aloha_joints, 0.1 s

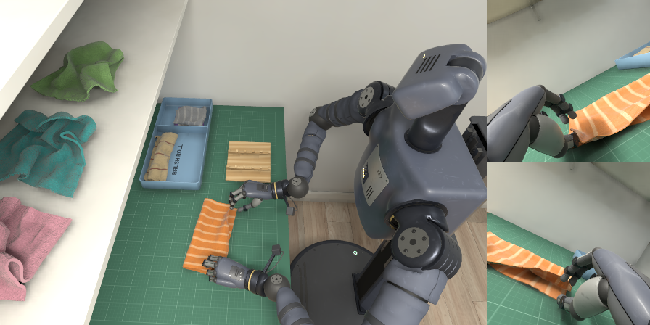R joints 23 38 -75 117 -45 -69 101, 480 -87 810, 62 16 -77, 78 -11 61, 19, tips 15 30 124, 24 63 125, 7 65 125, -10 40 66, -21 39 59. L joints 43 51 -88 110 -43 -46 118, 536 129 813, 56 -32 -76, -78 10 -62, 20, tips 15 -30 124, 23 -65 125, 6 -65 125, -10 -41 66, -21 -39 59. Torso joints 680. Base. Camera 425 547 1840, 3 -63 -78, -100 -5 0
[0.752, 0.896, -1.544, 1.921, -0.747, -0.798, 2.055, 0.21, 0.015, -0.030, 0.124, 0.023, -0.065, 0.125, 0.006, -0.065, 0.125, -0.010, -0.041, 0.066, -0.021, -0.039, 0.059, 0.397, 0.669, -1.307, 2.040, -0.787, -1.204, 1.761, 0.20, 0.015, 0.030, 0.124, 0.024, 0.063, 0.125, 0.007, 0.065, 0.125, -0.010, 0.040, 0.066, -0.021, 0.039, 0.059, 0.680, 0.000, 0.000, 0.000]

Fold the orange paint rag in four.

[0.734, 0.912, -1.545, 1.949, -0.761, -0.812, 2.053, 0.22, 0.016, -0.028, 0.124, 0.024, -0.064, 0.125, 0.006, -0.066, 0.125, -0.010, -0.041, 0.066, -0.021, -0.039, 0.059, 0.388, 0.674, -1.318, 2.058, -0.800, -1.221, 1.761, 0.22, 0.015, 0.029, 0.124, 0.024, 0.064, 0.125, 0.007, 0.064, 0.125, -0.010, 0.040, 0.066, -0.021, 0.039, 0.059, 0.680, 0.000, 0.000, 0.000]
